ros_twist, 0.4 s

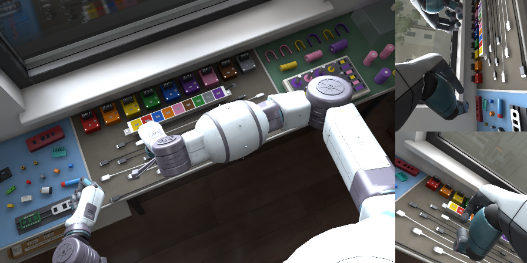R 556 132 180, -1 4 -100, 100 1 -1, 5, tips 25 39 132, 27 73 135, 8 54 92. L 515 382 187, 65 37 -67, -60 78 -16, 7, tips 22 -38 152, 24 -77 154, 8 -54 92. Base. Camera 148 151 1299, 34 -14 -93, -39 -92 0

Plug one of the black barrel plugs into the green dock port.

right_twist: {linear: {x: -0.064, y: 0.068, z: -0.178}, angular: {x: 0.01, y: -0.01, z: 0.00}}
right_gripper: {position: 0.005}
right_thumb: {thumb_x: -0.004, thumb_y: -0.012, thumb_z: 0.009}
right_index: {index_x: -0.007, index_y: 0.022, index_z: 0.009}
right_middle: {middle_x: 0.000, middle_y: 0.000, middle_z: 0.008}
left_twist: {linear: {x: -0.001, y: 0.000, z: -0.001}, angular: {x: 0.01, y: -0.02, z: 0.00}}
left_gripper: {position: 0.013}
left_thumb: {thumb_x: 0.000, thumb_y: 0.000, thumb_z: 0.000}
left_index: {index_x: 0.000, index_y: 0.000, index_z: 0.000}
left_middle: {middle_x: 0.000, middle_y: 0.000, middle_z: 0.000}
cmd_vel: {linear: {x: 0.000, y: 0.000}, angular: {z: 0.000}}
